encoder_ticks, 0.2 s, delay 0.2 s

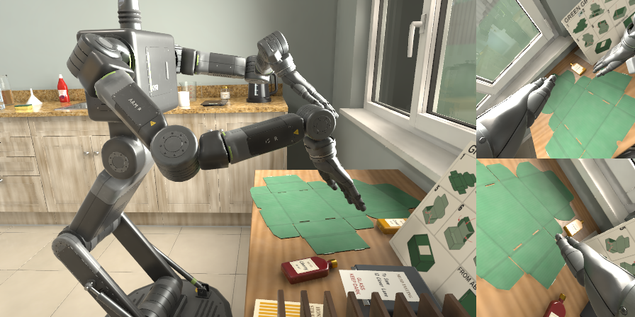R joints 49 23 -38 71 45 -84 -7, 556 -192 860, -27 -16 -95, 80 51 -31, 29, tips 55 104 74, 27 143 97, 4 153 102, -18 145 97, -40 121 88. L joints 80 23 -73 102 53 -96 72, 490 38 1038, -12 -1 -99, -99 -2 12, 30, tips 56 -104 75, 27 -143 97, 5 -154 102, -18 -145 97, -40 -121 88. Torso joints 340. Base. Camera 525 -955 1216, -21 93 -29, 98 21 -3
2609,2308,1616,2857,2565,1097,1964,29,55,104,74,27,143,97,4,153,102,-18,145,97,-40,121,88,2961,2310,1222,3205,2656,952,2866,30,56,-104,75,27,-143,97,5,-154,102,-18,-145,97,-40,-121,88,340,0,0,2048

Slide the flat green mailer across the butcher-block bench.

2610,2290,1609,2810,2556,1130,1946,29,56,104,74,27,143,97,4,153,102,-17,144,98,-40,123,85,2873,2421,1213,3231,2642,1027,2814,30,56,-104,75,27,-143,97,5,-154,102,-18,-144,98,-40,-123,85,340,0,0,2048
